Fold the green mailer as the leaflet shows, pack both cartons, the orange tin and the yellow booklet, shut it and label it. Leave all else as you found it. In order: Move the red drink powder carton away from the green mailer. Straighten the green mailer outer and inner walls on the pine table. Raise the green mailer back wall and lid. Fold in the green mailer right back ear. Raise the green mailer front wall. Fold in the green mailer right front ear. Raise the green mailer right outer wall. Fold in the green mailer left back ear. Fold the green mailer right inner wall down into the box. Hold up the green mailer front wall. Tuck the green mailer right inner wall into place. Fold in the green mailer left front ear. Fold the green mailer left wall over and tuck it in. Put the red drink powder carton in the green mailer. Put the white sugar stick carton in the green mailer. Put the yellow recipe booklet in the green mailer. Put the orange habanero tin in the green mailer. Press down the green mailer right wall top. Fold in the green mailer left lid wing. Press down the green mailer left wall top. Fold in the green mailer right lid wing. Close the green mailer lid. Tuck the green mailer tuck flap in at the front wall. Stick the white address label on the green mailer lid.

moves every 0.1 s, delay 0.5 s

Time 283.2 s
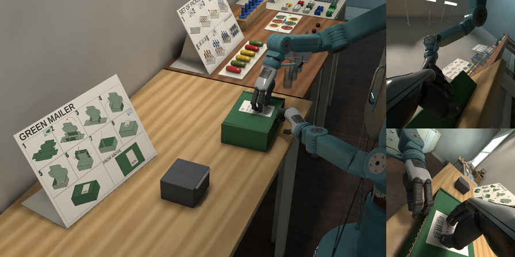C534 R564742649498600499439498420032t514523624i521571626m504571625e635705709 L581753635474574562528567431026t515474625i521433625m504433625e630715526

R499503501
R491498504
R480494508
R469493513t499500500
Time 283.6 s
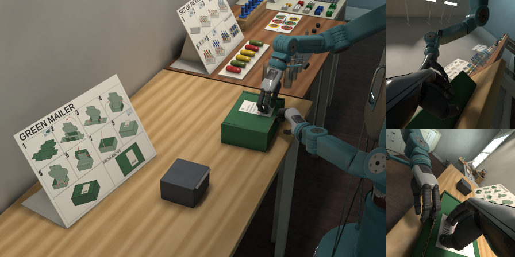C534 R568742647499600499439498420033t515523624i521571626m504571625e637706711 L581753635474574562528567431026t515474625i521433625m504433625e630715526

R464496515t498501500
R472504511t498502500
R485509506500501501500
R502508500 Lm499500500
R514506495 Lm500501500
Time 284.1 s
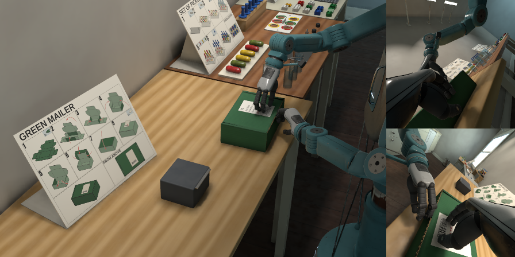C534 R564741649499600499440499420035t517521625i521571626m504571625e635704709 L580753635474574562528567431027t515474625i521433625m504432626e630715527

R520506492
R521507492
R522507492t503498500 Lm500501500
R522507492t504498500
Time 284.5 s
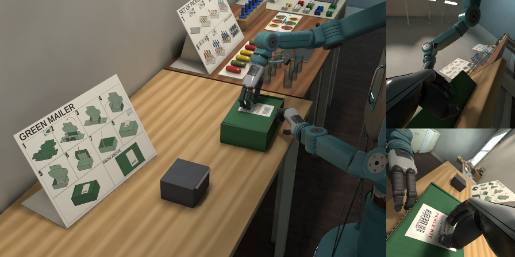C534 R553741653499600498439498421034t516522625i521571626m504571625e630699705 L580753635474574562528567431027t515474625i521433625m504431626e629715526

R522507492t505497500
R521507493
R514506496t505497501 Lm500501499
R507506498t504497501
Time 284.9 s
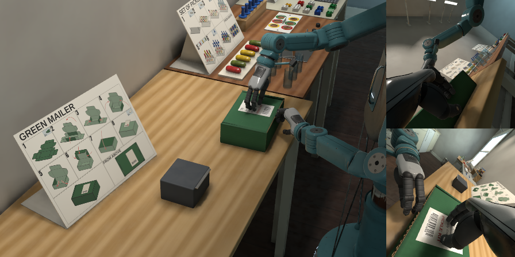C534 R559741651498600499439498421031t512524624i521571626m504571625e633703708 L580753635474574562528567431027t515474625i521433625m504432626e629715527

Rt504497501
Lm500499500
R503504500t504493501i500503500m500504500 L500500500t500503500i500497501m500496501
R503496500t504486501i500510500m500511500 L505498498t500508500i500492501m500489501
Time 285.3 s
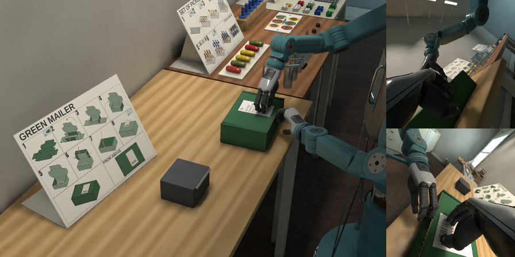C534 R567742647498600499439498421032t514524624i521571626m504571625e637706710 L580753635474574562528567431026t515474625i521433625m504433626e629715527

R503486500t503479500i500516499m500515500 L510495496t500513500i500487500m500486500
R501477500t499480499i500517499m500518499 L513494494t500516500i500484500m500483500
R502476502t497485499i500516500m500516500 L512493492t500518500i500483500m500484500
R509481512498503502500t497488500i500516500m500516500 L500488481498501499500t500518500i500483500m500483500
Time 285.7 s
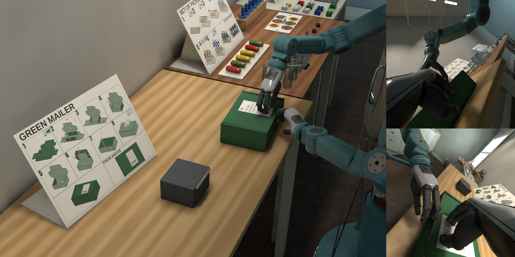C534 R568742647498600499439498421032t515523624i521571626m504571625e638707710 L580753635474574562528567431026t515474625i521433625m504433625e629715527

R517486524496506504500t498489499i500511500m500514500 L488481470497502498500t501516500i500484500m500484500
R521489529495508505500t499492499 L482477464496502498500t500514498i500489499m500486500
R522490529494508505500i500504499 L482477463496502498500t500509498i500492498e492461476
R522490529495507505500 L482477463495502499500i500496499
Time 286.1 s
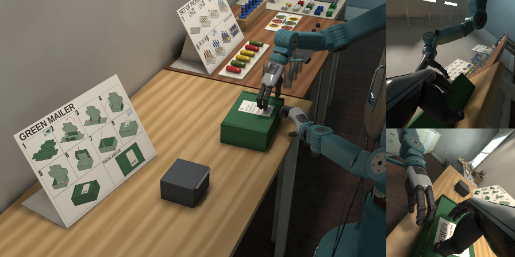C534 R568735647499600499439498421072t518502624i521589625m504589625e637705711 L584751633474574562528567431058t515489625i521417626m504416626e631713524

R522490530495507505500 L481477463496502499500
R522490530495508505500 L481478463496502498500
R522490529495508505500 L482478463496502498500e505473487
R521490529495507505500 L482477463495502498500e507478489
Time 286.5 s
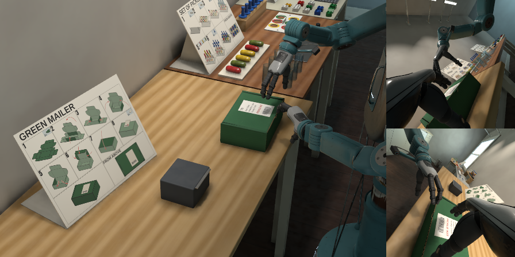C534 R575729657492599493432490427096t515488623i521603625m504605625e644707721 L580743620477578558528563427096t515509624i521397625m504396626e628702514

R521490529495507505500 L481478462495502498500e507481491
R522490529495508505500 L481478463496502499500e507488494
R520491527495507505500 L483480465496502499500e506492496
R512495517497504503500 L489488477
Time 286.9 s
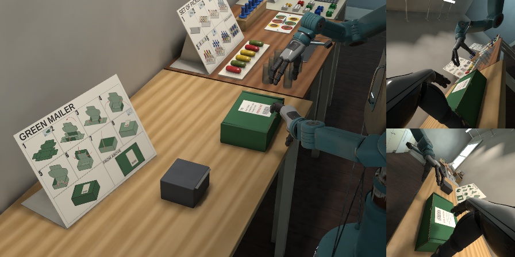C534 R585724669483598487426478436096t515488623i521606624m504606625e659709733 L572733604481582554527557423096t515512623i521394624m504394626e627686506

R504498506
hold
hold
hold
